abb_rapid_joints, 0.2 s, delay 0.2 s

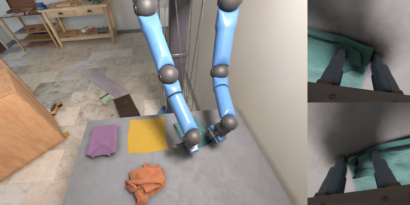R joints -18 44 20 8 -75 -91, 560 -32 819, -21 8 -98, -95 -27 18, 47. L joints -9 21 62 11 -89 -65, 522 102 821, -13 -18 -98, 94 28 -18, 47. Torso joints 775. Base. Camera 926 -215 1643, -68 0 -73, 7 100 -6
T_ROB_R: MoveAbsJ [-17.5,44.4,20.4,8.3,-75.0,-90.8], vmax, fine, tool0;
T_ROB_R: g_MoveTo 46.9;
T_ROB_L: MoveAbsJ [-8.9,21.1,62.0,11.5,-88.9,-64.9], vmax, fine, tool0;
T_ROB_L: g_MoveTo 47.4;
Set_torso [775.1];
Set_base [0.0,0.0,0.0];

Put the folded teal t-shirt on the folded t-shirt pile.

T_ROB_R: MoveAbsJ [-17.4,47.9,12.5,8.5,-70.5,-91.5], vmax, fine, tool0;
T_ROB_R: g_MoveTo 47.1;
T_ROB_L: MoveAbsJ [-8.9,21.4,60.8,11.4,-88.1,-65.0], vmax, fine, tool0;
Set_base [0.0,0.1,0.0];
